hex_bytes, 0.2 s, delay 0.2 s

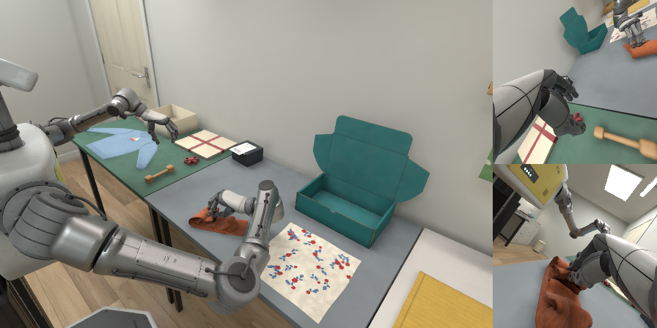R -118 678 794, -62 74 27, -68 -68 29, 0, tips 17 40 135, 25 53 135, 8 56 137, -11 52 132. L -353 551 1128, 18 98 0, -98 18 -1, 56, tips 13 -14 134, 24 -86 135, 7 -87 135, -11 -87 132. Base. Camera 724, 0 51 86, 100 -1 0

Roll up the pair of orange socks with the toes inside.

7FD8467E8800800800FFF7C66898A184294A87381292C85C8008C181A80080080080080080075A800800800800800800800800800800800800800800800
